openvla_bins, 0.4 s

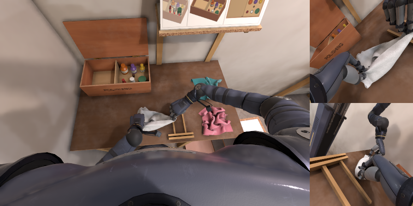R 112 86 760, -28 56 78, -79 34 -52, 0, tips 18 50 124, 27 54 127, 5 39 118, -10 42 56, -22 41 51. L -75 123 746, 0 39 92, 3 92 -39, 1, tips 14 -32 124, 23 -46 124, 6 -50 125, -10 -42 56, -22 -42 51. Base. Head -6 66. Camera 781, 0 -41 -91

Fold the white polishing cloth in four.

128 128 128 128 128 128 0 128 128 128 128 128 128 128 128 128 128 128 128 128 128 128 120 118 106 130 130 132 0 128 128 128 128 129 128 128 128 128 128 127 128 128 128 128 128 128 128 128 128
